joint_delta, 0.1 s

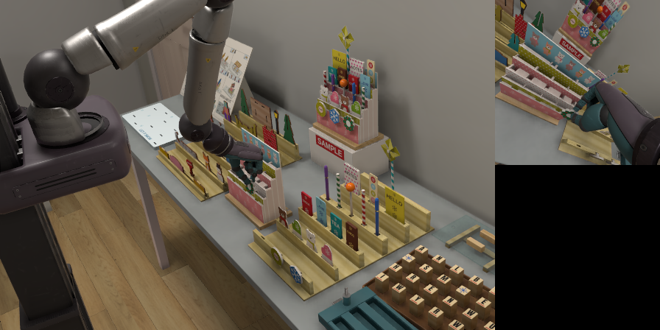R joints -1 71 19 120 18 -52 -22, 440 126 151, 3 0 -100, 99 10 3, 0, tips 15 39 124, 16 55 125, 6 44 66, -10 41 59, -21 40 53. Torso joints 961. Base. Camera 81 -1037 917, 25 82 -51, 92 -36 -13

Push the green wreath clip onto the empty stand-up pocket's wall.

R485516512482515486494500t501507498i501494498m500501499r499501499l500501499 B500500500
